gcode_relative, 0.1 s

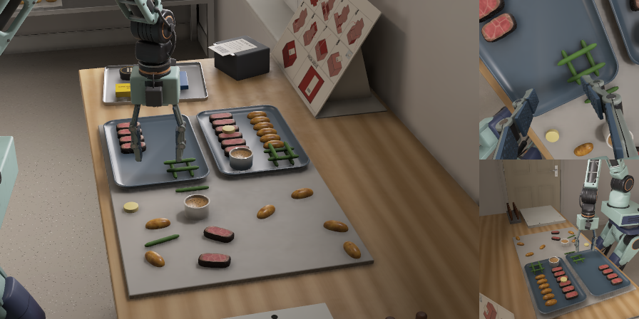R 364 290 78, 0 1 -100, 100 -7 -1, 72. Base. Camera 410 -1186 894, 7 87 -50, 100 -8 0

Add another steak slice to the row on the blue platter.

G91 G1 X10.3 Y-20.3 Z0.0 A-0.1 B-0.2 C-2.2 S71.5
